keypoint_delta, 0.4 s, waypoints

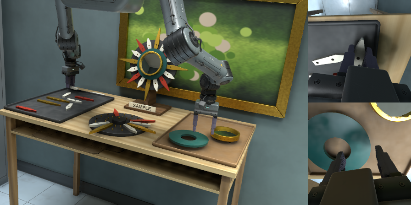R 252 481 1284, 0 100 0, 98 0 -21, 65. L -472 512 1941, 0 100 1, 58 0 81, 23. Base. Camera 1358, 2 28 96, 100 -9 0

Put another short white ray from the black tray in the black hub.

R500500499 L543473440496501490505501508
